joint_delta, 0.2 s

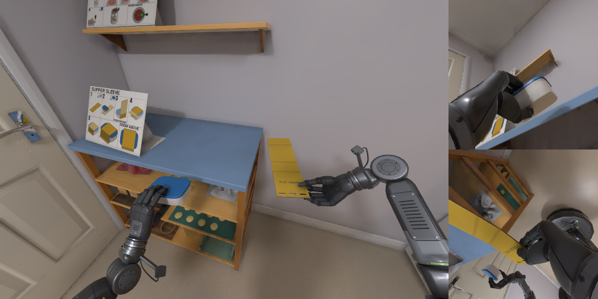R joints 45 37 -11 87 86 -98 115, 537 -216 914, 9 99 -13, 10 -14 -99, 0, tips 16 39 124, 21 52 126, 4 52 125, -12 50 121, -27 49 109. L joints -3 45 -23 113 -118 -43 149, 478 245 891, 98 -19 -10, -10 1 -100, 40, tips 16 -17 125, 21 -72 125, 4 -72 125, -13 -70 122, -28 -69 109. Torso joints 221. Base. Head 5 28. Camera 140 8 1326, 82 8 -57, 9 -100 -1

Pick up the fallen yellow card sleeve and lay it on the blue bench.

R536450491455493526566500t503525488i498480490m500497498r500499499l501500500 L544495481477474481529485t500464489i500518496m500508498r501506498l500501500 B500500500
